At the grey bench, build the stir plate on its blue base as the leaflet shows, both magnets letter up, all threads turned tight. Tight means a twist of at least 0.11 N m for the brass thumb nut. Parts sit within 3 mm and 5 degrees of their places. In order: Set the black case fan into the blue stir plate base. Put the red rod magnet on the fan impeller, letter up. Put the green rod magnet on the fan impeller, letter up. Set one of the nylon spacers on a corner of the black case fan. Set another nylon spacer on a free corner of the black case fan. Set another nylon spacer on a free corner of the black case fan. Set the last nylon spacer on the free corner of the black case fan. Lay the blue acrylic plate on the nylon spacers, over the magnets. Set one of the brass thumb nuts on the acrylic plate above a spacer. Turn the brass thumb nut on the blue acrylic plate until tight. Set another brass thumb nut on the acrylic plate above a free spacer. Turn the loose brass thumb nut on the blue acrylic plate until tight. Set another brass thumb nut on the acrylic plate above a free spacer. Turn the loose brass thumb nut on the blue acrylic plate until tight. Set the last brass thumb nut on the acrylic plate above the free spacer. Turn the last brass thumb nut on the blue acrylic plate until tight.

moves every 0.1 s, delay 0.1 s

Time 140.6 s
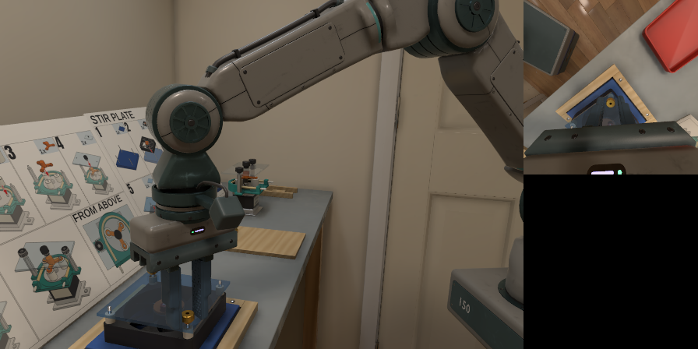C514 R481570364500600500432500427024e559481391

R500500501500440500500e493503517
R501500500500440500500
R500500500500441499500
R500500500500441499500
R500500500500441500500
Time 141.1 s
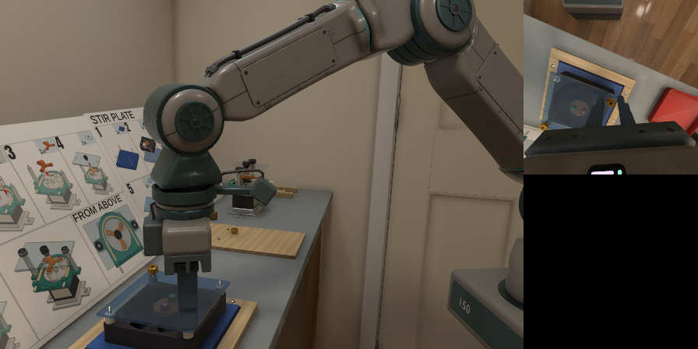C514 R481570364500600500529500404024e556482399

R500499500499441500500
R500500500499441500500
R500500500500441500500
R500500500500440500500
R500499500500440500500e492508516
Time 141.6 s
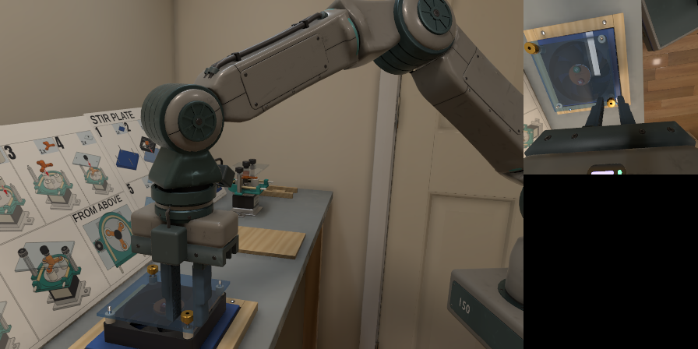C514 R481570364500600500597500477024e553485406

R500500500500441500500
R500500501499441500500
R501500500499441500500
R500500500500441500500
R500500500500441500500
